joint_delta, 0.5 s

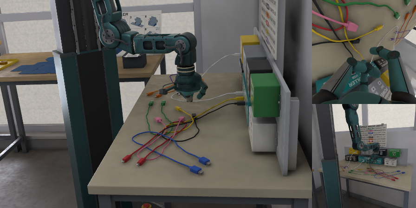R joints -33 4 88 0 -92 -102, 283 240 82, -46 45 -77, -54 54 64, 37, tips 0 30 107, 22 13 152, -22 13 152. Torso joints 834. Base. Camera 1424 -544 554, -83 46 -33, 51 86 -7

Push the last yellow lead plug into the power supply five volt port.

R473499502499499457500t500500500i500500499m500500500 B500500500
